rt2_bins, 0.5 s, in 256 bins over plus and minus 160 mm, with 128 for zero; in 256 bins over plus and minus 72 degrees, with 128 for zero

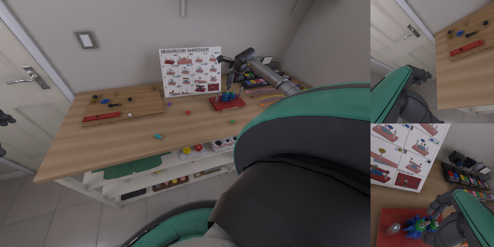R 448 -665 137, 0 2 -100, 60 -80 -2, 30, tips 15 23 125, 24 69 126, 6 67 125, -10 42 56, -22 41 51. L 486 189 279, 0 0 -100, -100 0 0, 96, tips 15 12 123, 21 -106 124, 4 -106 125, -13 -107 122, -28 -104 102. Base. Head -37 46. Camera 79 -49 526, 53 -42 -74, -60 -80 2

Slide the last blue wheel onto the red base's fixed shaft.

0 145 201 164 129 129 97 93 128 120 128 128 137 128 128 137 128 128 127 131 128 128 131 128 128 128 128 128 128 0 128 128 128 128 128 128 128 128 128 128 128 128 128 128 128 128 128 128 128 128
